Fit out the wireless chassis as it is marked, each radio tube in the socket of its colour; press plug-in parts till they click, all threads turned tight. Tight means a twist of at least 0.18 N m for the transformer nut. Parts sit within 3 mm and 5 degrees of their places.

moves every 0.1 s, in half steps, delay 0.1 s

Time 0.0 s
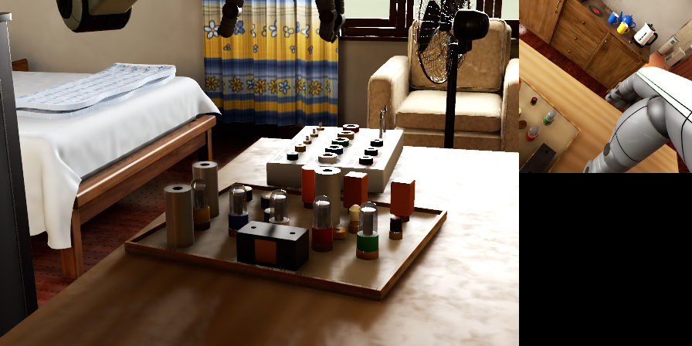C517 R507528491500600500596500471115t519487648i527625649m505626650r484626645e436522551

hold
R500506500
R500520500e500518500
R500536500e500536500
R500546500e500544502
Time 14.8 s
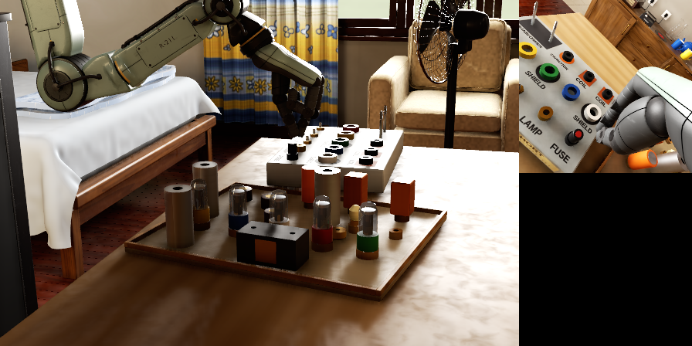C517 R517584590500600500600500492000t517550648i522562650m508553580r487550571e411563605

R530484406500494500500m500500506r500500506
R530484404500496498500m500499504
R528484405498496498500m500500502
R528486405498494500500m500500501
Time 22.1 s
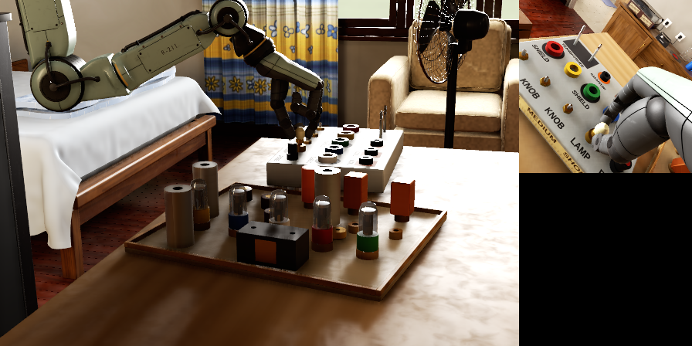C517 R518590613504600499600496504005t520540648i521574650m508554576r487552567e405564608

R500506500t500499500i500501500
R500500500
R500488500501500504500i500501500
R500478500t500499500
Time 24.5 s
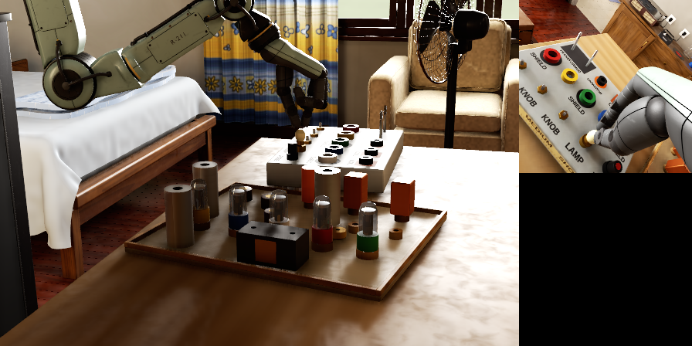C517 R519585613500600500600500504000t519547649i522564651m507552590r487548580e411563608

R500508500t501510496i502488496m501500496r500500496
R500514500t501504499i501496499m501500496r500500496
R500522500t501509497i502491497m500500496r500500497
R498530500t503523491i504477490m500500496r500500497
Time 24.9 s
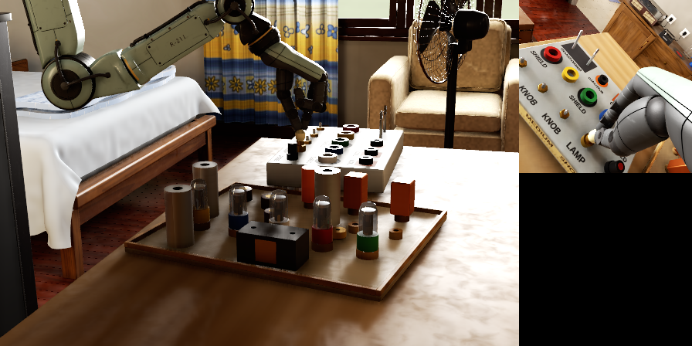C517 R519586613500600500600500504000t519548648i522562650m508552586r487548576e410563608

R498536500t504527489i505473487m500500496r500501497
R498536500t503523491i504478490m500500497r500501497
Rt503524491i504477490r500501498
Rt504525490r500501499
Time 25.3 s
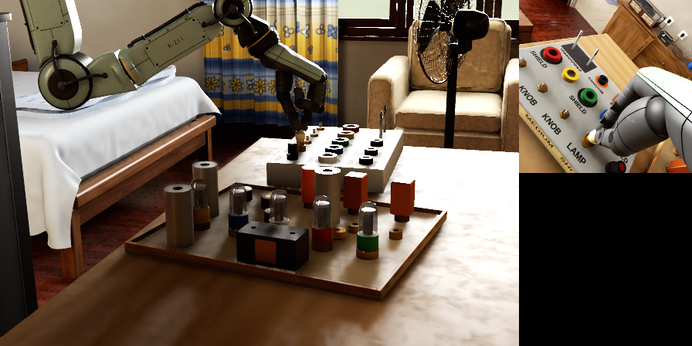C517 R519587614502600500600498504000t519548648i523560650m508553581r487549572e410563608

R498536498i505475489m500501499r500501499
R498534498t503520493i503482492
R498518498t502515496i502488496m500500501r500500501
R498500500t503521493i502482492
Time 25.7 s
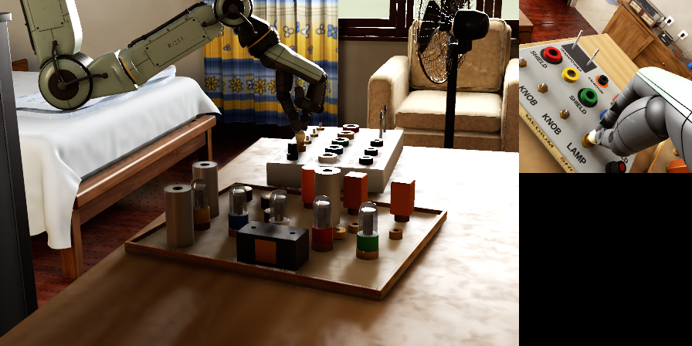C517 R519587614501600500600499504000t519548648i524560650m508553580r487551570e410563608

R500486500t504530487i502471485m500499500
R502474498m500500498r500500499
R500466498t506531486i506470485r500500498
R498468500t506532485i506469484m500501498
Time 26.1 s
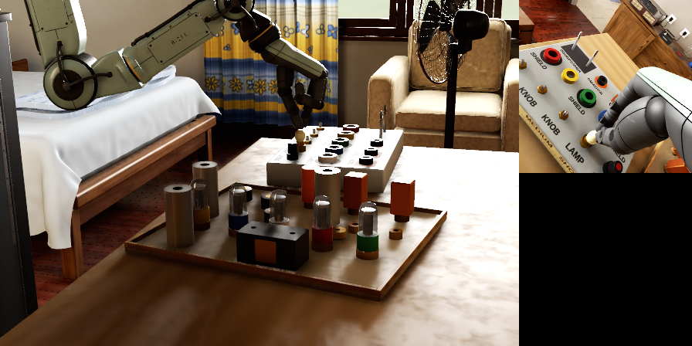C517 R519584613500600500600500504000t517550648i523561650m508553580r487550571e411563608

R500482500t506533485i506468484r500501498
Rt506533484i506467483m500501499
Rt506526488i505473487m500500499
Rt504513496i502487495m500499501r500499501
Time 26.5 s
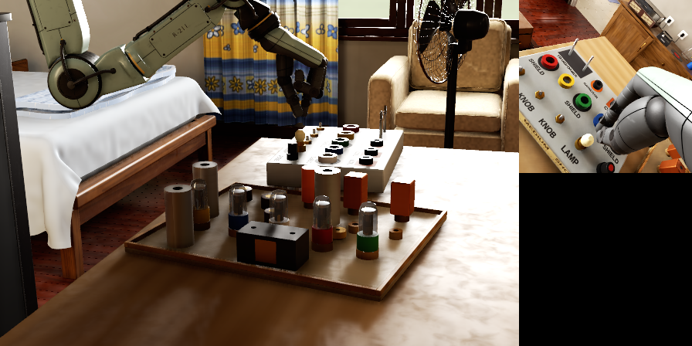C517 R519579613500600500600500504000t517550648i523561650m508554578r487551569e413563608

Rt504514495i502486495m500500498r500501498
Rt503512495i502490496
Rt502496501i501507502m500498511r500501499
Rt500469504i500536504m498507545r500498503
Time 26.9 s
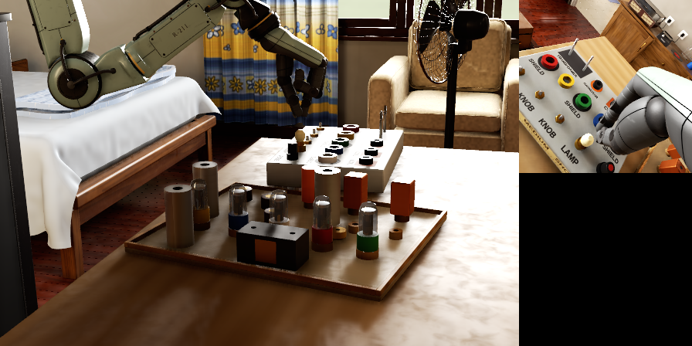C517 R519579613500600500600500504000t517550648i523562650m508554576r487552567e413563608

Rt501452503i505552501m499546568r500498506
Rt501447498i507548497m499565556r500497509
Rt502465495i507527496m501560524r500497508
Rt501482496i504515496m502531503r500499506
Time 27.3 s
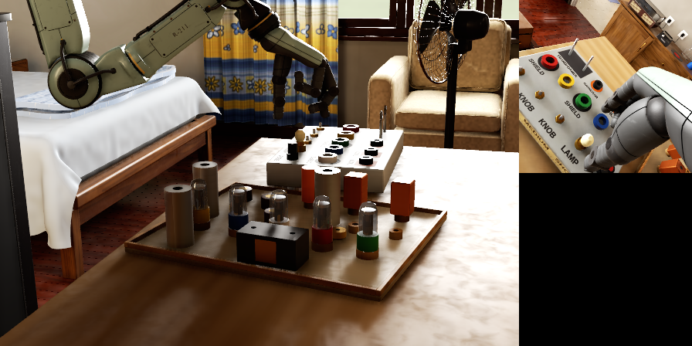C517 R519579613500600500600500504078t518504651i527610653m506592647r487549573e413563608

Ri501507498m501514499
hold
R499494494t500503501i500496501m501494500
R497484482t500508501i500490501m500489500
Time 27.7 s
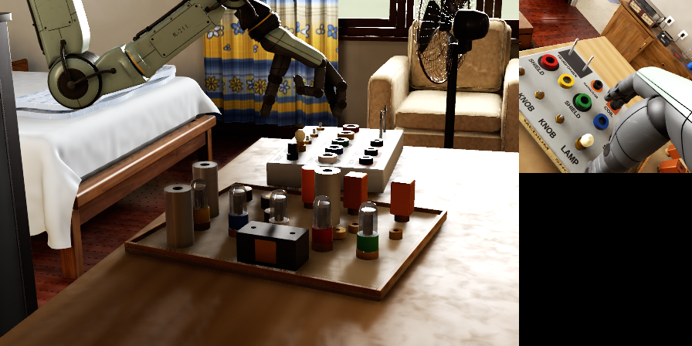C517 R519579613500600500600500504115t519487647i531626649m508625650r487548579e413563608

R493478465500506500500t500511501i500488500m500488500
R489480443500514500500t500510500i500490499m500490500
R487482423500522500500t500509500i500491500m500490500
R484482409500528500500t500510500i500491500m500490500
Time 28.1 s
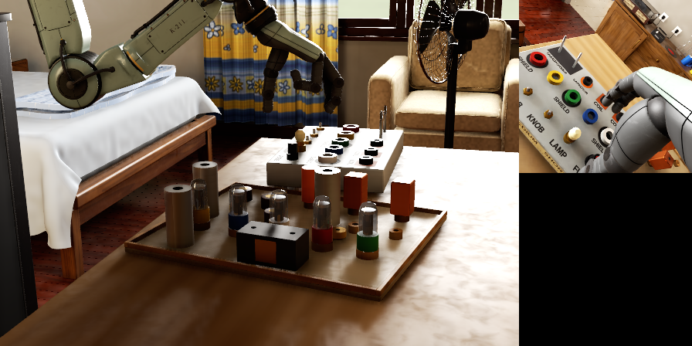C517 R517575606500600500600500499094t520498649i531612650m508611650r487548579e414563607

R483480403498530500500t500511500i500490500m500489500
R481482402498530500500t500511500i500489500m500489500
R482484400498532502500t500511500i500489500m500489500
R482484398498532502500t500510500i500489500m500490500
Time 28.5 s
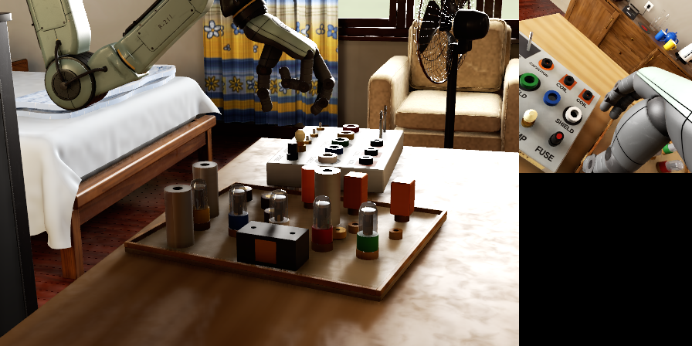C517 R513571585500600501597500477068t519511649i531599650m508597650r487548579e414563604

R482484398498532500500t500510500i500495500m500495500
R482484398498532500500t500509500i500495500m500495500
R482492400498532500500t500501500i500498500m500497500
R483504402498532500500t501512498i499491499m500491498r500500498
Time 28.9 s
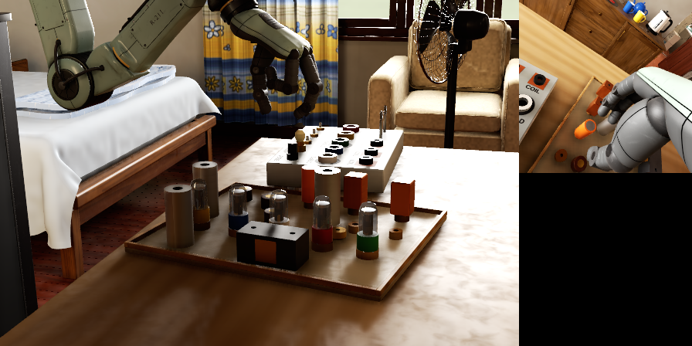C517 R509568562500600501589500454046t519524649i531589650m508588650r487548579e417562599

R485530413498526500500t500501500i500498500m500499500r500500501
R489560433498518500500t500505500i500498500m500498500r500500501
R491580455498512500500t499497501i501502501m500504501
R495582474t500498500
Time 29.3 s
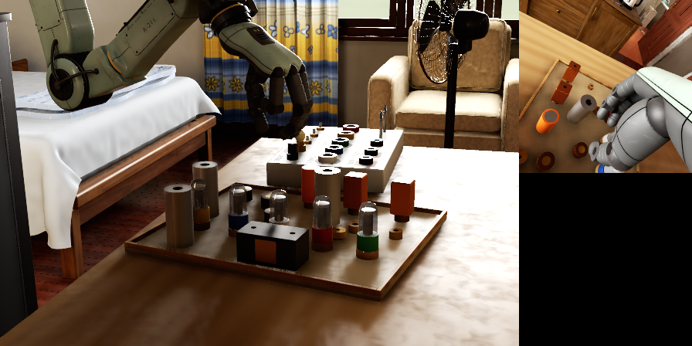C517 R506574543500600501578501437036t520528648i530584650m508583649r487548580e416561596

R498574488i500501500m500502500
R499564496
R500552498
R500540500
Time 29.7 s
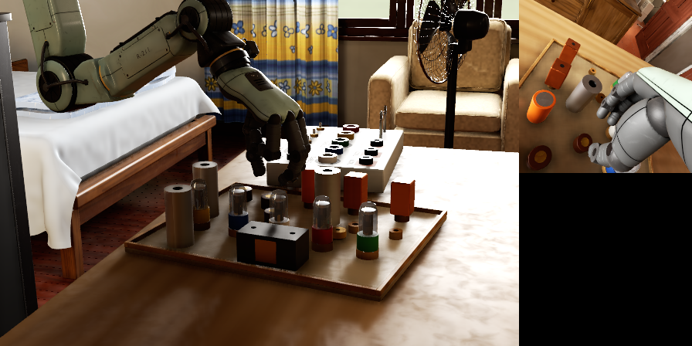C517 R505590539500600500576501436040t520527648i531585650m508586650r487548580e411563598

R500524500
R500510502
hold
hold
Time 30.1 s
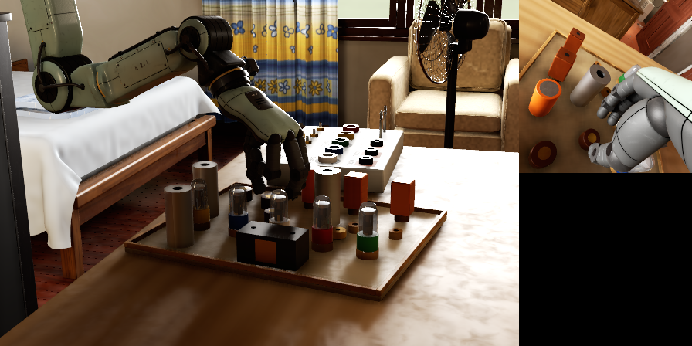C517 R505596539500600500577500436040t520527648i531585650m508586650r487548580e410563600

hold
R498512498
R498526498
R500534498
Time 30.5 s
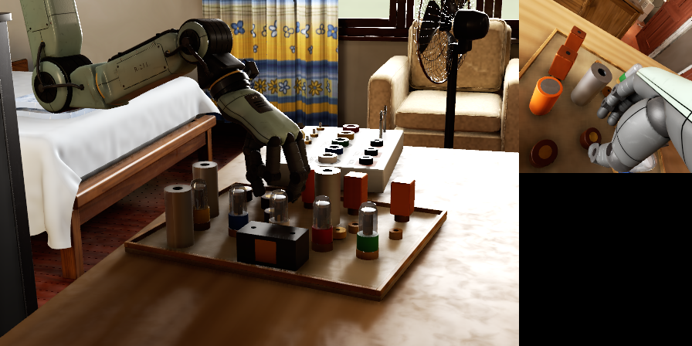C517 R505598539500600500577500436040t520527648i531585650m508586650r487548580e409563600

R500534500t500502500i500498500m500499500
R500530500t500505500i500495500m500496500
R500522500i500495500m500496500
R500512500t500504500i500495500m500496500
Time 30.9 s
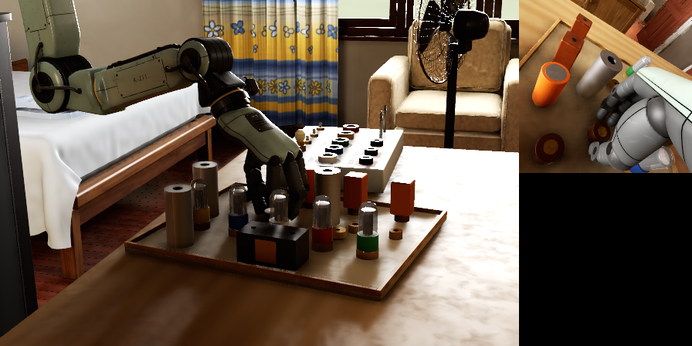C517 R505605539500600500577500436034t520530648i531582650m508583650r487548580e408563601

Rt500503500i500495500m500496500
Rt500503500i500495500m500496500
Rt500499500i500499500m500496500
Rm500496500
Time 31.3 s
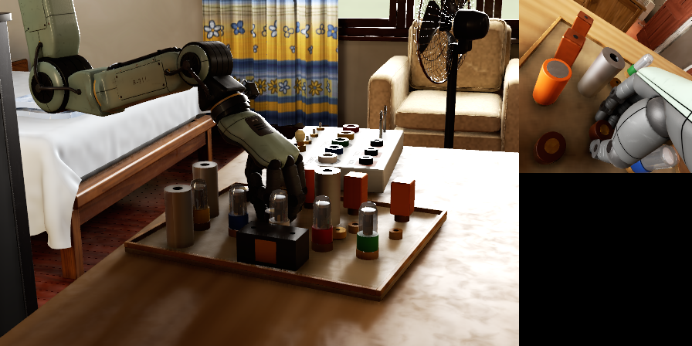C517 R505606539500600500577500436027t519532649i531578650m508578650r487548580e408563601

Rm500495500
R498498500t500502500i500498500m501500500
R500482500t500508499i500495499m500499499r500500498
R500462500t501511498i499495499m500498499r500500496
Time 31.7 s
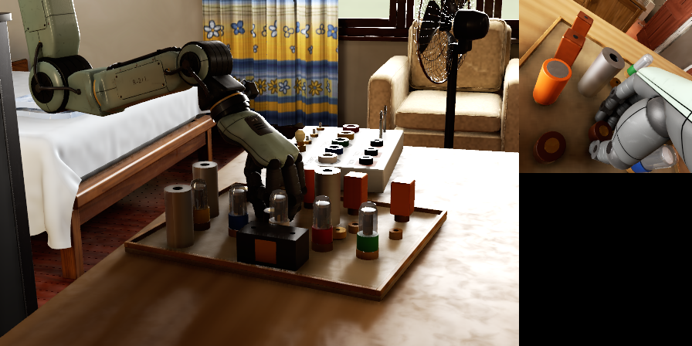C517 R504605539500600500577500436027t520531649i531577650m508576650r487548580e407563601

R500440502t501512497i499494498m499496498
R501426506t501513497i499493498m500494498r500500496
R504412511t501514496i499492497m500493497r500500497
R504406522t502516496i499491497r500500497
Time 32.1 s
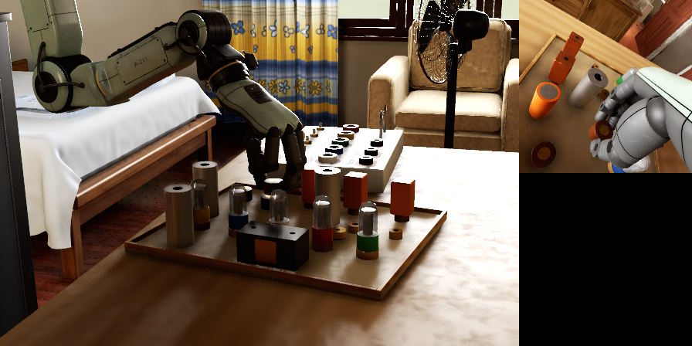C517 R505591540500600500577500436024t519533648i531576650m508576649r487549575e410563600

R507406537500494502500t502518495m499492497r500501497
R511418557500484502500t502519495i498491498r500501497
R517446578502476502500r500501497
R519476596502472502500i498490497r500501497
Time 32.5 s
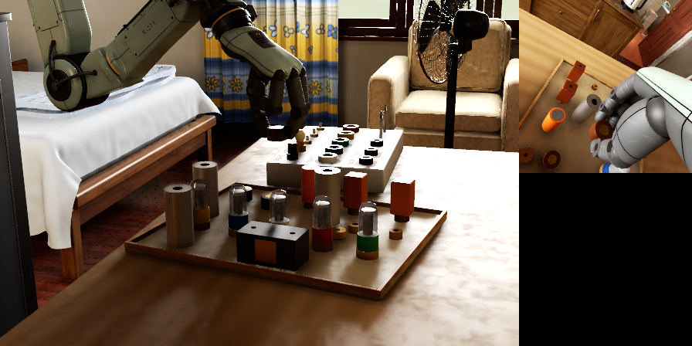C517 R507572550500600499581499442023t519533648i531576650m508575649r487550571e415562598

R521496604502470500500
R521506606502468500500
R521510604502468500500r500501499
R521510604502468500500
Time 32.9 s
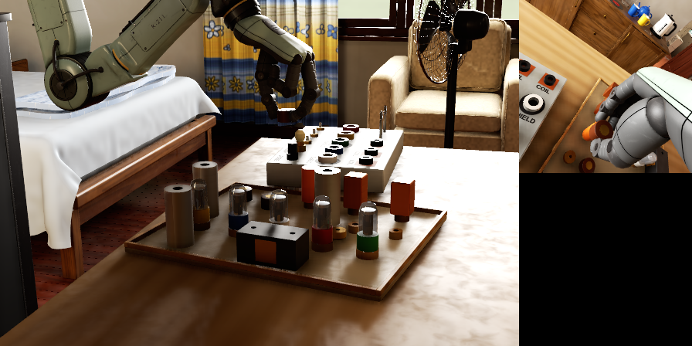C517 R511571572500600500592500462023t519533648i530576650m507575649r487550568e415562602

R521510604502468500500
R521512604502468500500
R521514604502470500500
R521516604502470500500
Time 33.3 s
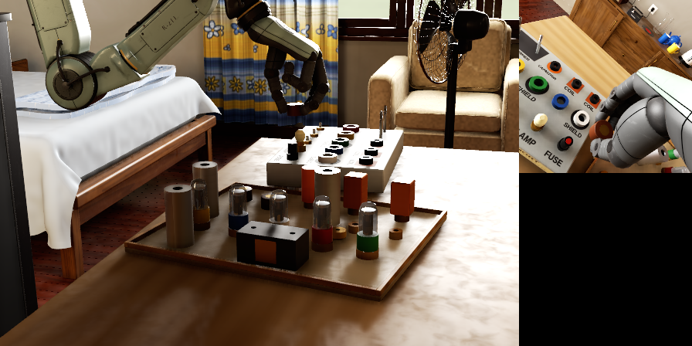C517 R516574595500600500599500485023t519533648i530576650m507575649r487551568e414563605

R520520602502470500500
R519526598502470500500
R517532588502474500500
R515538575502478500500
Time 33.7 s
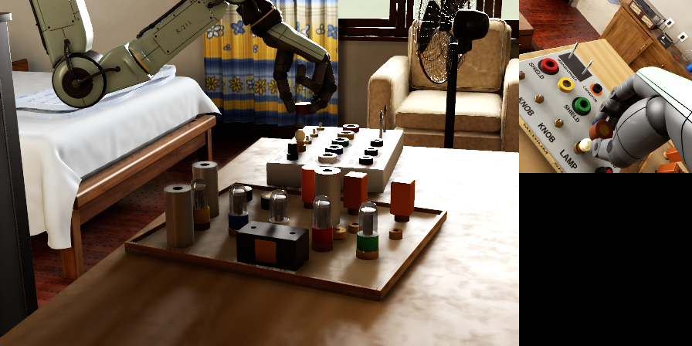C517 R521578617500600499600500507023t519533648i530576650m507575649r487551568e415562608

R511540555502486500500
R507542537502494500500
R502540520
R499532506
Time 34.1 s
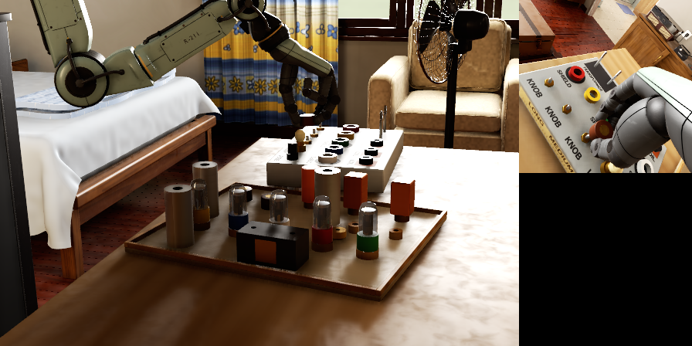C517 R523587628499600500599501516023t519533648i530576650m507575649r487551568e415562610

R500518502t501516496i499492498m500495498
Rt501513497i500494498m500496499
hold
Ri499493498
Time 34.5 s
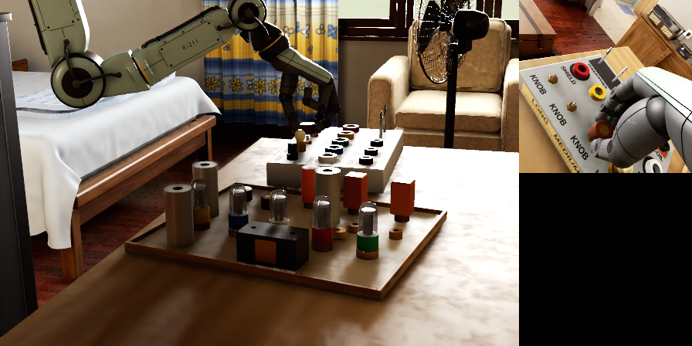C517 R523591628500600500599500515023t519533648i531576650m508575649r487551568e414563610

Rm500495498
R502502500503500504500
R502504500504500509500
R502506498504500507500
